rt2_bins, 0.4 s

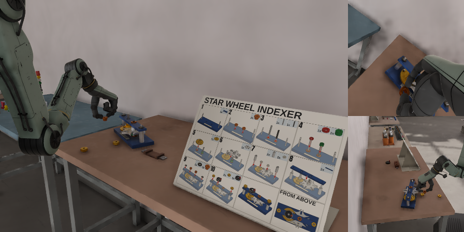R 424 363 101, -1 0 -100, 97 25 -1, 9, tips 23 35 129, 25 73 131, 8 55 76, -13 51 67. Base. Camera 107 -821 442, 47 84 -27, 87 -49 -1

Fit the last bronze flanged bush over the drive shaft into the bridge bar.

0 192 128 148 127 128 142 255 128 128 128 128 128 128 128 128 128 128 128 128 128 128 128
